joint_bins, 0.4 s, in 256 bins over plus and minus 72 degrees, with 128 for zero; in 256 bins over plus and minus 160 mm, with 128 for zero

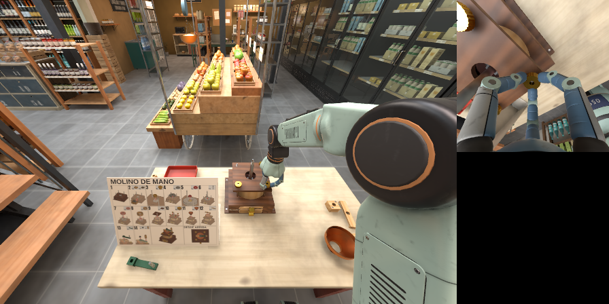R joints -4 18 101 0 51 168, 463 40 179, 0 1 -100, -96 -28 0, 22, tips 0 -20 146, 16 9 146, -16 9 145. Torso joints 222. Base. Head 0 41. Camera 59 210 717, 75 0 -66, 0 -100 0

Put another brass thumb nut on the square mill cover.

128 128 129 128 128 115 57 128 101 141 154 146 145 103 148 145 128 128 128 128 128 128
